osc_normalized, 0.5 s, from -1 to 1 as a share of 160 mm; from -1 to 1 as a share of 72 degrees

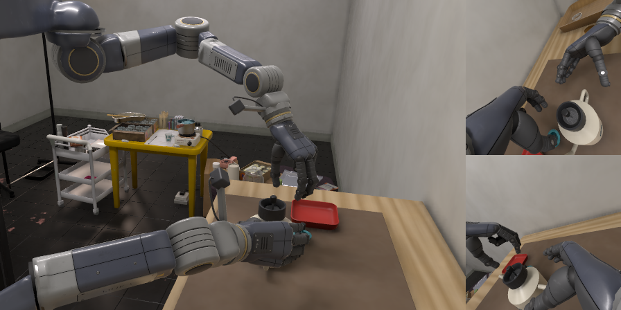R 558 16 982, -4 91 -42, 100 5 1, 96, tips 16 -9 124, 21 103 125, 4 101 126, -13 102 122, -27 100 105. L 585 135 1017, 0 0 -100, -77 64 0, 54, tips 15 -11 125, 24 -80 126, 6 -80 126, -10 -40 65, -21 -39 59. Base. Camera 579 -669 1388, -14 92 -36, 99 16 5

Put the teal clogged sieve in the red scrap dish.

[0.009, -0.237, 0.263, 0.000, 0.000, 0.000, -1.00, 0.000, 0.000, 0.000, 0.000, 0.000, 0.000, 0.000, 0.006, -0.004, 0.000, 0.000, 0.000, -0.002, 0.006, -0.005, 0.237, 0.235, -0.378, 0.001, 0.002, 0.419, 0.38, 0.004, -0.076, -0.012, -0.006, 0.080, -0.009, 0.000, 0.074, -0.012, 0.000, 0.000, -0.007, 0.000, 0.000, 0.000, 0.000, 0.000, 0.000]
